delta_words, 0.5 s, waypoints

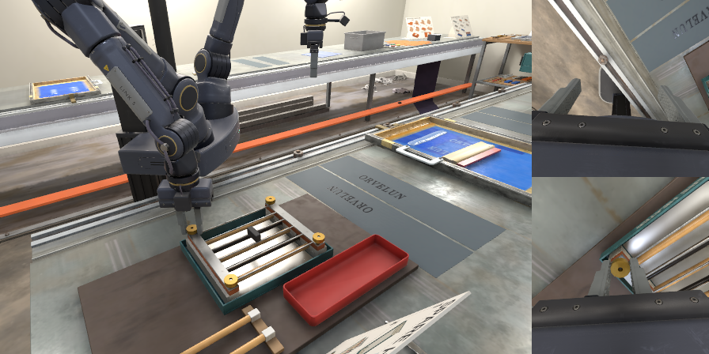R -186 469 618, 0 100 0, 100 0 0, 26. L 150 213 1111, 0 100 0, -13 0 -99, 110. Base. Camera 544, -1 48 88, 100 3 0

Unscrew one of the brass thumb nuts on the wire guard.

R left 1 down 1 ccw 12 open 15 L right 0 tipaway 0 B500500501
